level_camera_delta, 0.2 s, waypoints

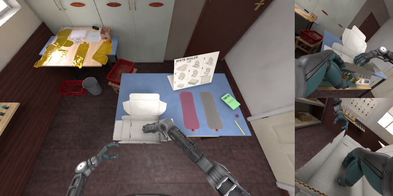R 19 842 107, 1 100 0, -100 1 1, 43, tips 15 19 124, 21 78 124, 5 75 124, -13 79 122. L -217 813 -30, 95 32 1, 0 1 -100, 44, tips 15 -17 124, 21 -76 125, 4 -77 125, -13 -77 122. Base. Head 0 64. Camera 1639, 0 90 44, 100 0 0

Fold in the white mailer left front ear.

R507517497500500496483t500504500i499496501m500501501r500500500 L524506527500500500500t500500500i500500500m500501499r500500500 B500500500
